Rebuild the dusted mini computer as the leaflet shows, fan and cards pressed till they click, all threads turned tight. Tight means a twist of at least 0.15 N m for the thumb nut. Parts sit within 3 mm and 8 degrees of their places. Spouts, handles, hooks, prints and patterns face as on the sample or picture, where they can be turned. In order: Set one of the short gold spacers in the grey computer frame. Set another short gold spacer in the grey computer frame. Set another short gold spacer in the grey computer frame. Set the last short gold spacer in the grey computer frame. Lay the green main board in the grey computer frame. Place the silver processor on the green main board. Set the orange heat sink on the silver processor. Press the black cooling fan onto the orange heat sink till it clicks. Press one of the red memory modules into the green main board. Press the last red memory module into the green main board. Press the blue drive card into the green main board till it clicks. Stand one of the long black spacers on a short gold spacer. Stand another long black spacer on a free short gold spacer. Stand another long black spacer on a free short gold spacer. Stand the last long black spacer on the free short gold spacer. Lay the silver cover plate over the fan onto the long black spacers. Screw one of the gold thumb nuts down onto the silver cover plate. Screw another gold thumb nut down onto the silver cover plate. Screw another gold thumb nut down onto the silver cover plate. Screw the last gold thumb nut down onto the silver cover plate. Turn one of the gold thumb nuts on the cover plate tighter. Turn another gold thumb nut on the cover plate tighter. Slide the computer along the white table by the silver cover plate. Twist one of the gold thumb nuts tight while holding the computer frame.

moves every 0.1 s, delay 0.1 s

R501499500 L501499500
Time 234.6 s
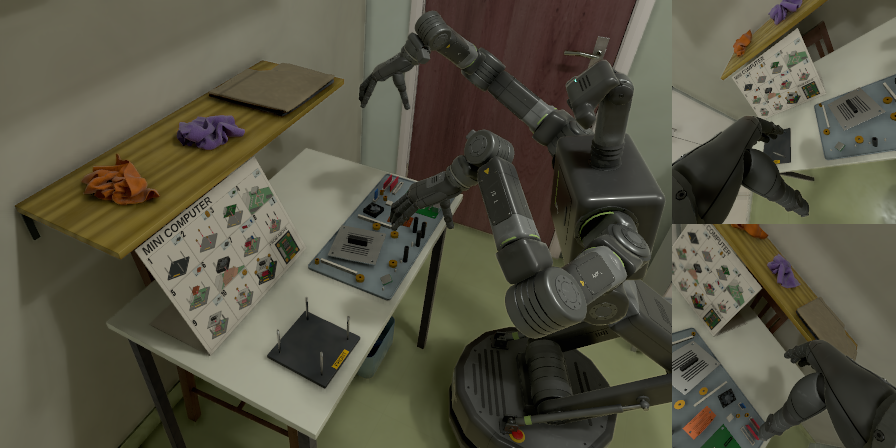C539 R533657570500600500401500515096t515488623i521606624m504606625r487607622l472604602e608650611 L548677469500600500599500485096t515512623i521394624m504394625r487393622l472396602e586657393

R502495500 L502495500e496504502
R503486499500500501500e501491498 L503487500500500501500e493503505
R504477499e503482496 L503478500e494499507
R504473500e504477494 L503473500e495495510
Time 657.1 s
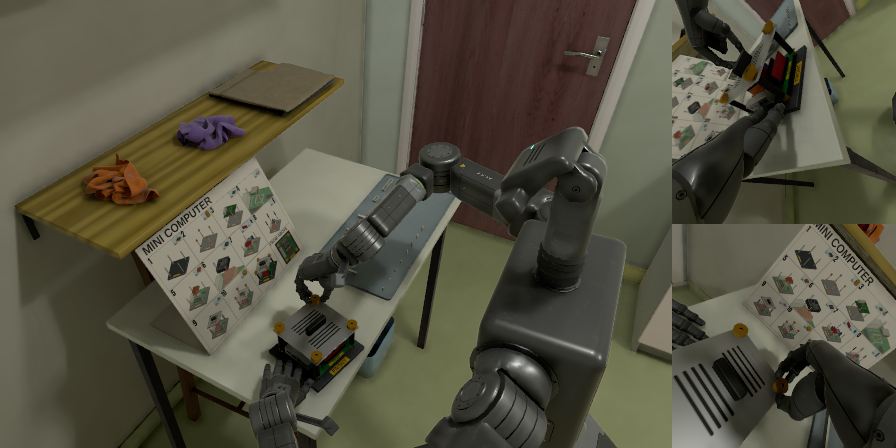C539 R488722455500600500406500534020t509529623i523562625m502566626r490543556l478541551e562667509 L472749399482598509485507401030t555396574i527356596m504346601r482355597l460377585e497695297

R500500500i500507500m503501500r500498506l500499503 Li502510509m503515514
Rt503499501i500503501r500499504l501499505 Li502510510
Rm502500500l501499504
Rt501501500m501500500r500500502l501499504 Lm503515514
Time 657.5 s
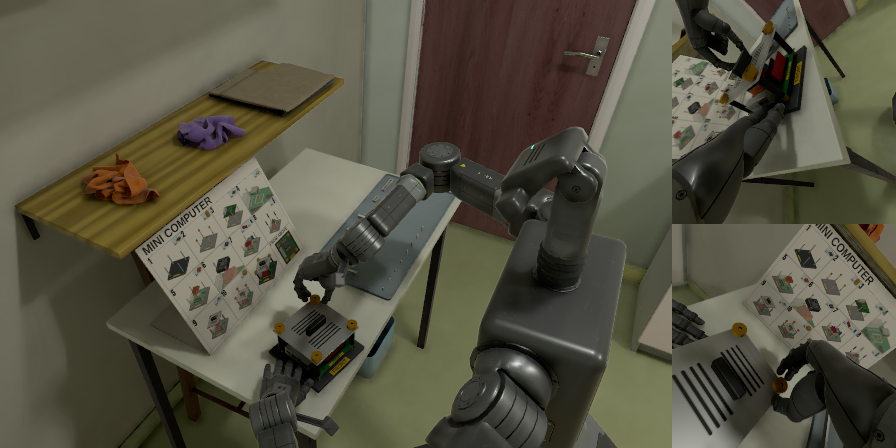C539 R488722455500600500406500534029t514525624i523569625m505568625r490540561l478540555e562667509 L472749399482598509485507401030t555396574i527357596m504346602r482355597l460377585e497695297

Rr500500502l500500502 Li502511510
Rr500500502l500500502 Li502510510
Rt501500500r500500502 Li502511510
Rr500500502 Li502511510m503515514
Rm500501500r500500502
R500494500t500497500i501503500m500503500 Li502510510
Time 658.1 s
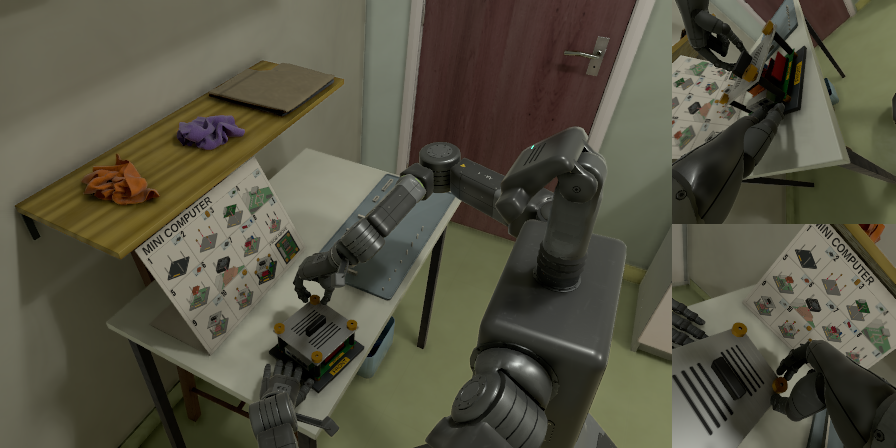C539 R488722455500600500406500534028t515526624i523568626m506568625r490540565l479539560e562667508 L472749399482598510485507401029t555396574i527357597m504347602r482355597l460377585e497695297

R500485500t500499500i501500500m500501500
R503479497500495500500i500501500
R508479493500489500500
R512483491500485500500
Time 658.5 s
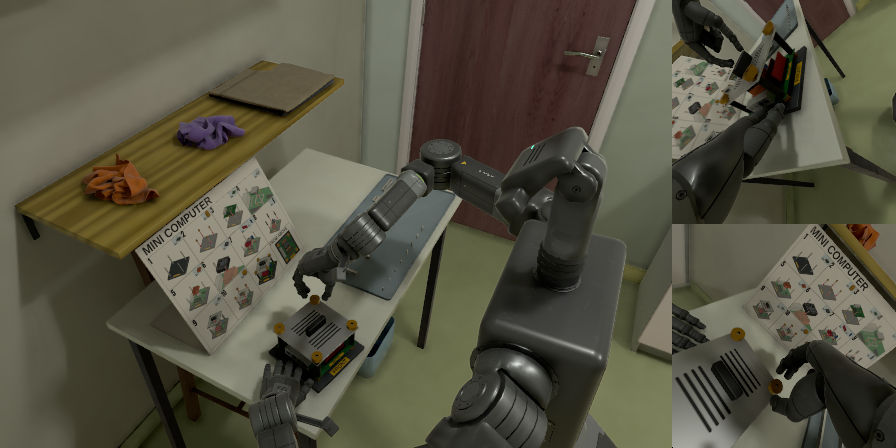C539 R489716454500600500404500529030t515524624i524569626m506569625r490540566l479539560e563664510 L472749399482598510485507401029t555396574i527357597m504347602r482355597l460377585e497695297

R513489490500482500500e511491507 Lm503515513
R513495489500481500500e511493507
R513498488500482500500
R513499488500482500500
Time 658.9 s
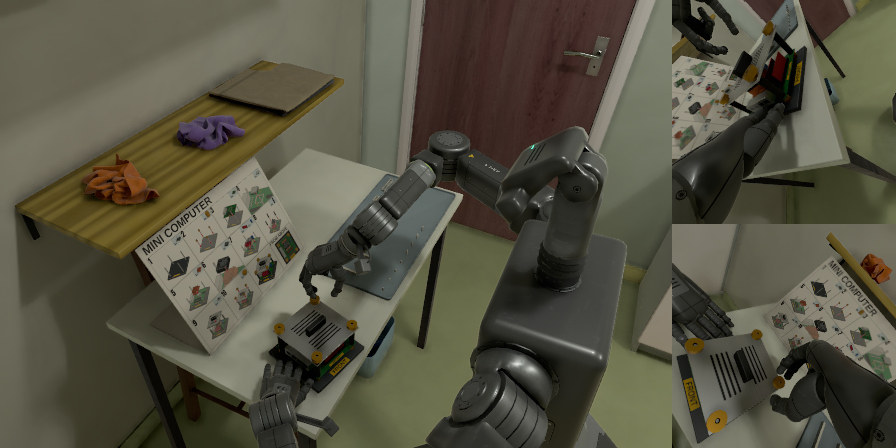C539 R495712449500600501400500503030t515524624i523570626m506569625r490540566l479539560e567661513 L472749399482598510485507401029t555396574i527357597m504347602r482355597l460377585e497695297

R513499488499481499500 Li502509510m503515514
R514500489499481499500 Lm503514513
R514501489500482500500 Li502509509m503515514
R513501489500482500500 Li502508508m503514513
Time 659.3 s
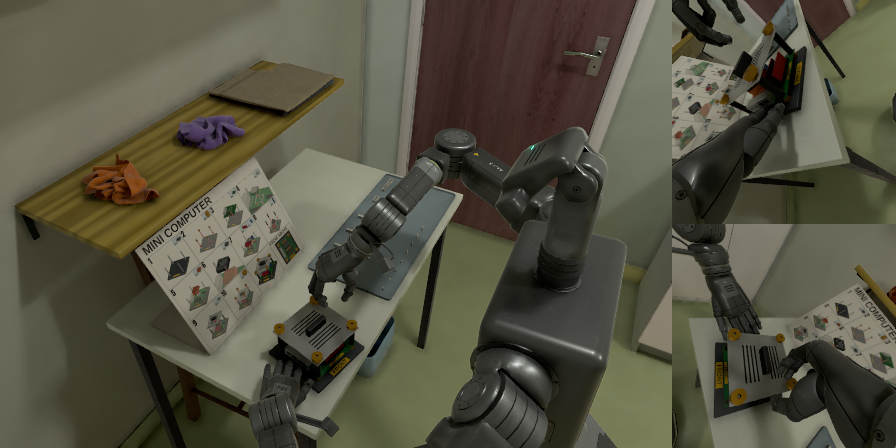C539 R500712444500600500402500478030t515524624i523570626m506569625r490540566l479539560e570661514 L472749399482598510485507401029t555396574i527357597m505347602r482355597l460377585e497695297

R513503489500482500500
R513507489499482500500
R513511488499482499500e503502501 Lm503513513
R510516491500486499500
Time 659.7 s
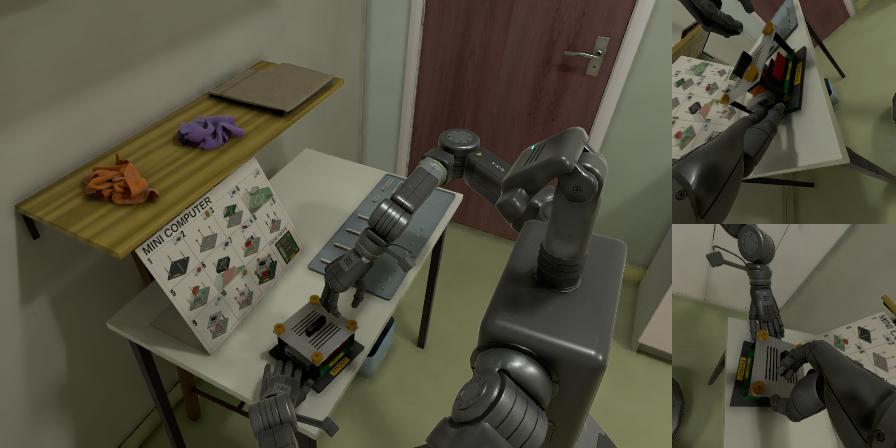C539 R506713439500600500412500453030t515524624i523570626m506569625r490540566l479539560e573662515 L472749399482598510485507401029t555396574i527357597m505347602r482355597l460377585e497695297

R505520496500492500500 Li501508508
R502519499500496500500 Lm503513512
R500512500 Li501508508m503512512
R499505501
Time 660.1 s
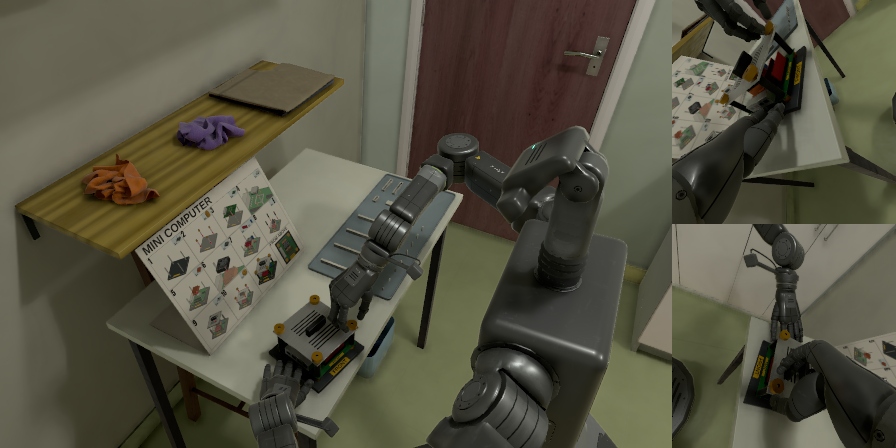C539 R509721436500600500420500440030t515524624i523570626m506569625r490540566l479539560e573666515 L472749399482598510485507401030t555396574i527357597m505347602r482355597l460377585e497695297

Lm503513512
Li501509508m503512511
R500500501
Rt500501500i500497500m500499500 Lm503513512
R500500500t500505500i500493500m500495500 Li501510509
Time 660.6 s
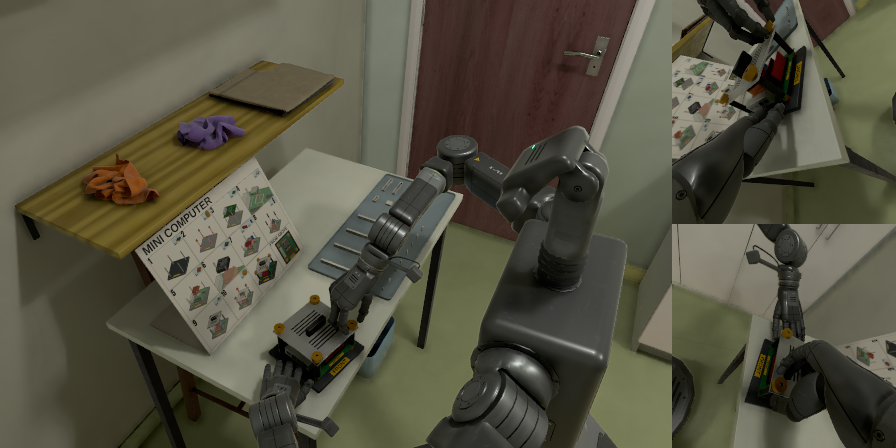C539 R509722437500600500420500441030t515524624i523570626m506569625r490540566l479539560e573667515 L472749399482598510485507401030t555396574i527357596m505346601r482355597l460377585e497695297

Rt500505500m500495500
Rt500505500i500493500m500495500 Li501510510
R500500500500501500500t500504500i500498500m500495500
R500500501500502500500t500504500m500495500
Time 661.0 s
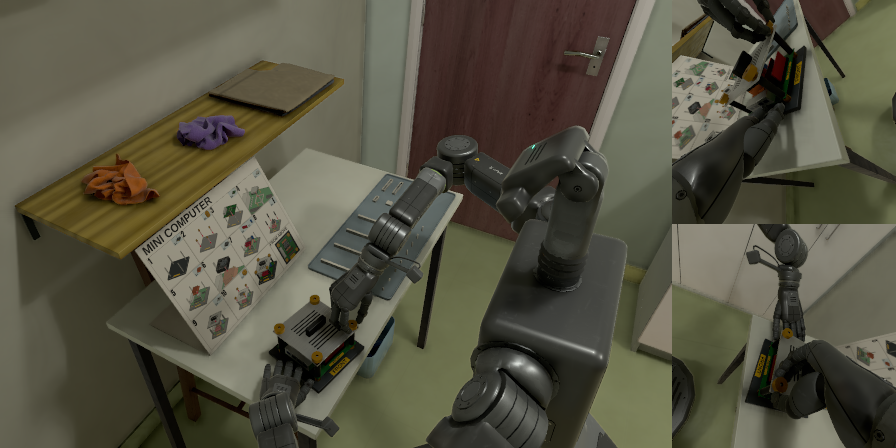C539 R509722436500600500419500441019t515529625i524563626m506564626r490540566l479539560e573667515 L472749399482598510485507401029t555396574i527357597m505347602r482355597l460377585e497695297

R500500501500502500500t500502499i500495498m500498499
R500500501500508500500t502515495i499489496m500493496r500500498l500500498
R500500500499516500500t503524491i498485495m499489494r500500497l501500497 Lm502513513
R500500500500525500500t503525490i497485495m499488494r500500497 Li501510510
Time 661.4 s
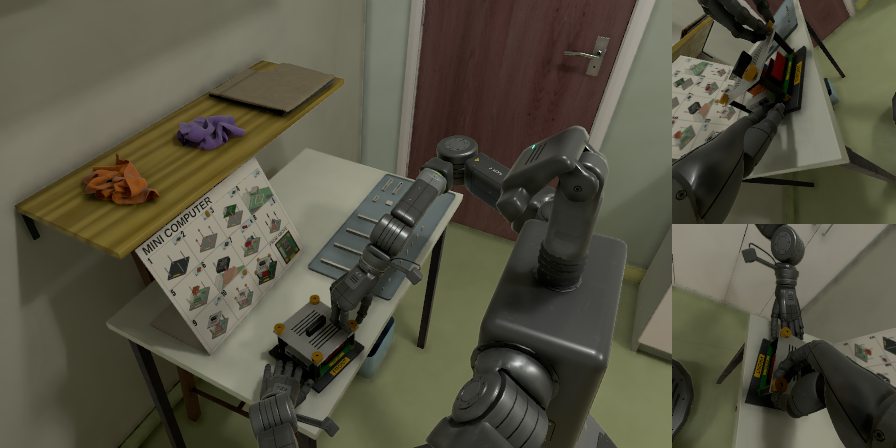C539 R509722437500600500416500446017t515531624i524562626m506562625r490540566l479539559e573667515 L472749399482598510485507401029t555396574i527357597m505347602r482355597l460377585e497695297

R499500500500532500500t505525490r500500497l501501497
R498500501500532500500t508527489i497484494m500486494r500500497e482507489
R498499501500527500500t511530487i497484494m500484493r500500497l500500498
R499499501500517500500t512532486m499483492r500500497l500500498 Lm503513512
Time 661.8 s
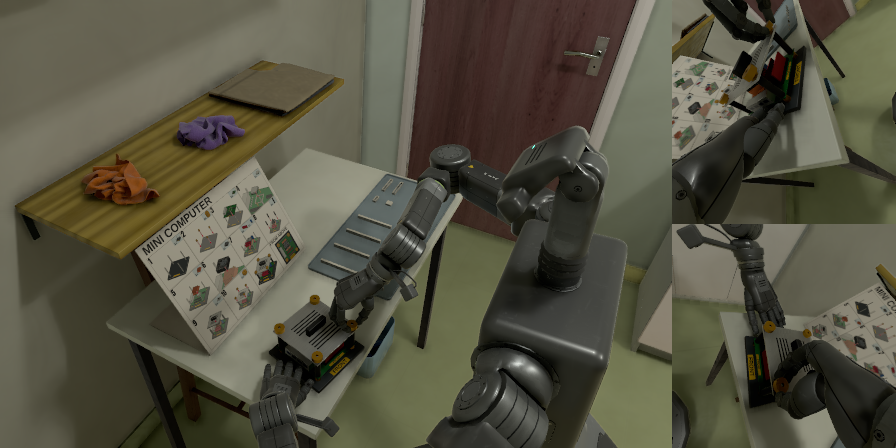C539 R509722436500600500401500484014t509532623i524559625m506563625r490540562l479540556e568671512 L472749399482598510485507401030t555396574i527357597m504346602r482355597l460377585e497695297

R499499502500507500500t512532486l500500498 Li501510510
Rm498482491r500501497l500501498
hold
R499500502500501499500
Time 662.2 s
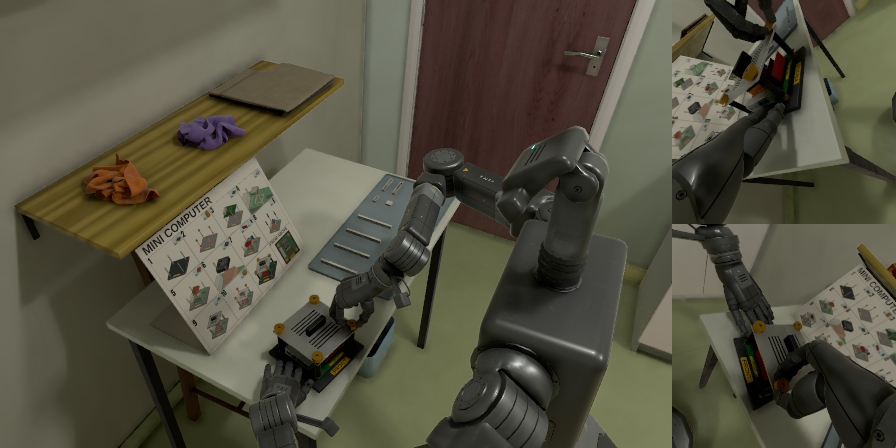C539 R509722436499600500400499499013t513532624i525557625m506563626r490540558l479540553e565672510 L472749399482598510485507401030t555396574i527357597m504347602r482355597l460377585e497695297

R499500502500514499500m499481491r499501499l500501498
R499500503500531500500
R500500502500529500500
R500499502500514500500t510531486r500501499
